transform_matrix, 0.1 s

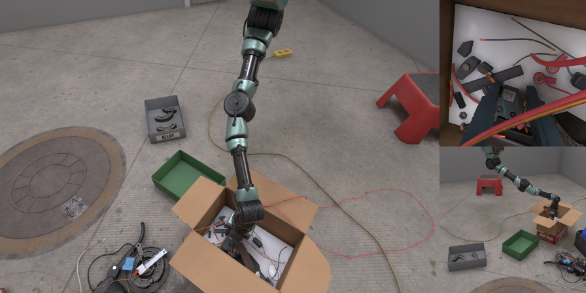R 327 440 125, 11 -12 -99, -66 73 -16, 32. Camera 471 693 967, -22 -59 -77, -94 35 0
matrix: -0.744 -0.660 0.106 0.327 -0.668 0.734 -0.120 0.440 0.001 -0.160 -0.987 0.125; gripper: 0.032

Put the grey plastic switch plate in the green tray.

matrix: -0.744 -0.658 0.114 0.328 -0.668 0.734 -0.123 0.439 -0.003 -0.167 -0.986 0.123; gripper: 0.024
